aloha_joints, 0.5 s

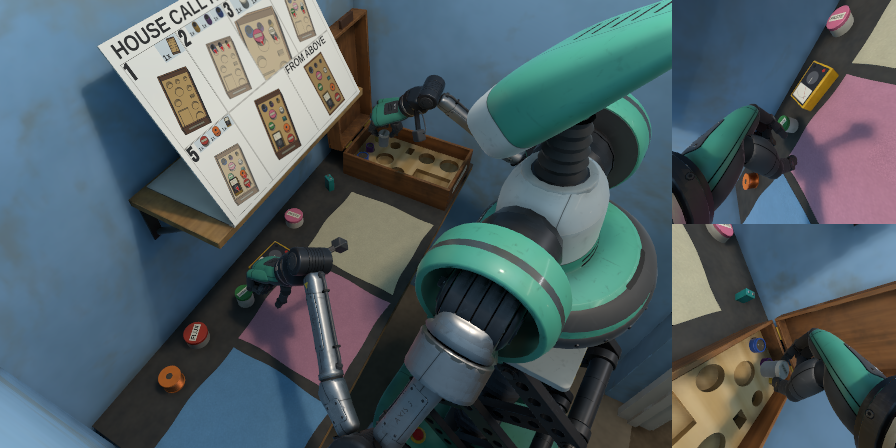R joints 19 30 -3 120 23 -83 -21, 521 -294 132, 20 -37 -91, 87 48 0, 13, tips 15 28 124, 15 67 125, 7 44 63, -10 42 56, -22 42 51. L joints 9 48 -15 132 20 -82 24, 445 261 85, 4 26 -96, -99 16 1, 18, tips 15 -24 124, 15 -70 125, 6 -43 74, -10 -40 66, -21 -39 60. Torso joints 234. Base. Camera 7 572 912, 41 -51 -76, -80 -60 -3
[0.165, 0.843, -0.265, 2.298, 0.352, -1.440, 0.416, 0.19, 0.015, -0.024, 0.124, 0.015, -0.070, 0.125, 0.006, -0.043, 0.074, -0.010, -0.040, 0.066, -0.021, -0.039, 0.060, 0.323, 0.530, -0.048, 2.101, 0.407, -1.452, -0.359, 0.13, 0.015, 0.028, 0.124, 0.015, 0.067, 0.125, 0.007, 0.044, 0.063, -0.010, 0.042, 0.056, -0.022, 0.042, 0.051, 0.234, 0.000, 0.000, 0.000]

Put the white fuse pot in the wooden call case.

[0.164, 0.844, -0.264, 2.298, 0.352, -1.439, 0.416, 0.19, 0.015, -0.023, 0.124, 0.015, -0.070, 0.125, 0.006, -0.043, 0.074, -0.010, -0.040, 0.065, -0.021, -0.039, 0.059, 0.228, 0.582, 0.079, 1.959, 0.475, -1.285, -0.452, 0.00, 0.016, 0.042, 0.120, 0.017, 0.053, 0.121, 0.007, 0.044, 0.063, -0.011, 0.042, 0.056, -0.021, 0.041, 0.052, 0.234, 0.000, 0.000, 0.000]
